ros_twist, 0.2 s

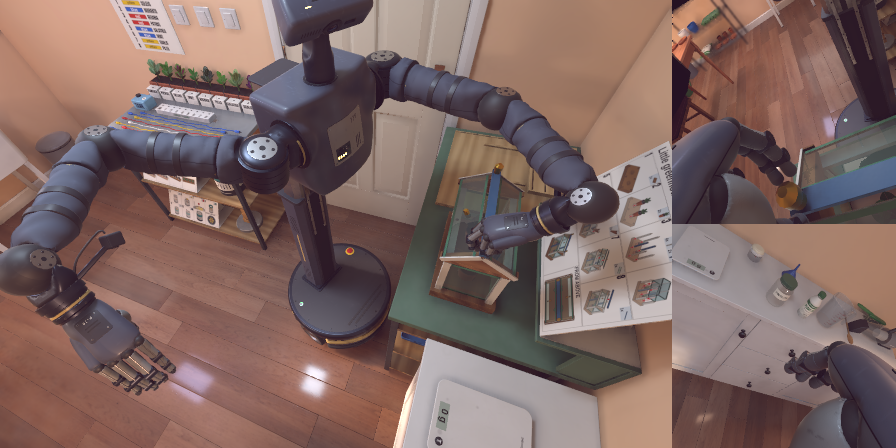R 160 -622 357, 0 0 -100, 100 0 0, 96, tips 15 -12 123, 21 106 124, 4 106 125, -13 107 122, -28 104 102. L 530 -9 285, -4 5 -100, 87 49 -1, 32, tips 15 -23 125, 23 -70 125, 7 -71 125, -10 -41 64, -22 -40 59. Base. Camera 560 -512 913, -44 43 -79, 77 64 -8

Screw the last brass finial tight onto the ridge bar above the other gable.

right_twist: {linear: {x: 0.000, y: 0.000, z: 0.000}, angular: {x: 0.00, y: 0.00, z: 0.00}}
right_gripper: {position: 0.096}
right_thumb: {thumb_x: 0.000, thumb_y: 0.000, thumb_z: 0.000}
right_index: {index_x: 0.000, index_y: 0.000, index_z: 0.000}
right_middle: {middle_x: 0.000, middle_y: 0.000, middle_z: 0.000}
right_ring: {ring_x: 0.000, ring_y: 0.000, ring_z: 0.000}
right_little: {little_x: 0.000, little_y: 0.000, little_z: 0.000}
left_twist: {linear: {x: 0.000, y: -0.002, z: 0.000}, angular: {x: -0.03, y: 0.00, z: 1.89}}
left_gripper: {position: 0.033}
left_thumb: {thumb_x: 0.000, thumb_y: 0.000, thumb_z: 0.000}
left_index: {index_x: 0.000, index_y: 0.000, index_z: 0.000}
left_middle: {middle_x: 0.000, middle_y: 0.000, middle_z: 0.000}
left_ring: {ring_x: 0.000, ring_y: 0.000, ring_z: 0.007}
left_little: {little_x: 0.003, little_y: 0.001, little_z: 0.005}
cmd_vel: {linear: {x: 0.000, y: 0.000}, angular: {z: 0.00}}
